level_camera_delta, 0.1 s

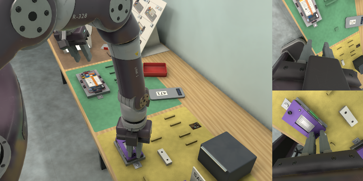R -2 631 527, 1 100 1, 98 -1 -19, 15. L -183 452 797, 23 95 23, 97 -19 -19, 33. Base. Camera 674, 0 60 80, 100 0 0

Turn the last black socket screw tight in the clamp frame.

R500500500499443499500 L500500500 B500500500
